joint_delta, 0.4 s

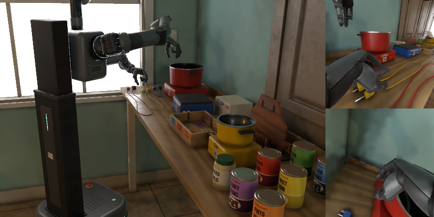R joints 89 34 -63 55 -129 91 -96, 729 -90 238, 8 8 -99, 68 -74 0, 35, tips 16 21 123, 26 72 125, 6 72 125, -13 40 67. L joints 31 39 -33 100 102 -57 -12, 517 -8 80, -40 -58 -71, -60 75 -28, 21, tips 17 -20 124, 26 -72 125, 6 -44 75, -13 -40 67. Torso joints 635. Base. Camera -988 -1452 574, 73 61 -31, 65 -76 1

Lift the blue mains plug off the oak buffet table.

R500500500500500500500501t500500500i500500500m500500500r500500499 L681470389391326480683501t500500500i500499500m500501500r500500500 B500500500
